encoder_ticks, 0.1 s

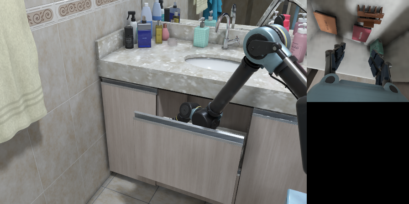R joints -63 56 152 21 64 -42, 560 782 488, -9 54 -84, -99 -17 0, 82. Camera -512 331 1368, 80 36 -48, 42 -91 0
1332,2690,3774,2286,2772,1572,82

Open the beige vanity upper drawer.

1329,2722,3783,2283,2771,1576,82
